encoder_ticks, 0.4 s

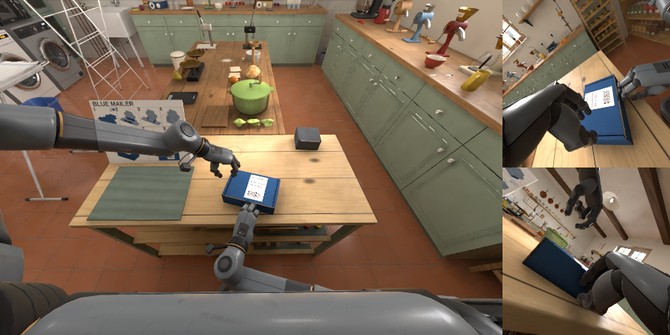R joints 2 11 -74 83 -75 -92 107, 399 4 817, 65 -26 -71, 67 -25 70, 15, tips 17 32 123, 25 62 125, 6 64 125, -13 40 66. L joints 93 66 -122 102 -24 24 98, 502 90 937, 0 -2 -100, -18 98 -2, 31, tips 17 -23 123, 26 -70 125, 6 -70 125, -13 -40 66. Torso joints 702. Head -1 52. Camera 126 0 1450, 62 -1 -78, -1 -100 0
2075,2178,1202,2991,1197,1001,3268,15,17,32,123,25,62,125,6,64,125,-13,40,66,3106,2796,656,3209,1779,2321,3160,31,17,-23,123,26,-70,125,6,-70,125,-13,-40,66,702,2042,2636

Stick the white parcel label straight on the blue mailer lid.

2083,2183,1214,2988,1205,1014,3270,14,16,32,124,25,62,125,6,62,125,-13,40,66,3116,2830,669,3144,1798,2419,3127,32,17,-23,123,26,-71,125,6,-70,125,-13,-40,66,702,2042,2636
